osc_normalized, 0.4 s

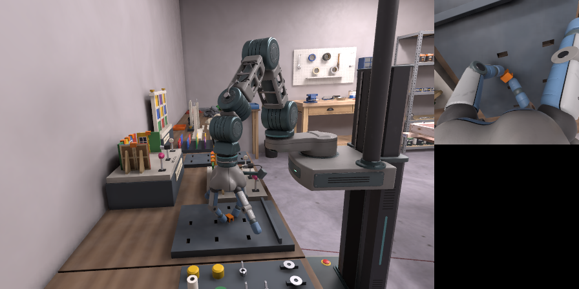R 430 329 18, 0 0 -100, 82 57 0, 20, tips 0 -19 157, 124 0 138, 0 20 157, -124 0 138. Base. Camera 421 988 402, 5 -97 -24, -100 -4 -5

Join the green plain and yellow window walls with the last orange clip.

[0.000, 0.000, 0.023, 0.000, 0.000, 0.000, 1.00, 0.000, 0.023, 0.000, 0.000, 0.000, 0.000, 0.000, -0.025, 0.000, 0.000, 0.000, 0.000, 0.000, 0.000, 0.000]
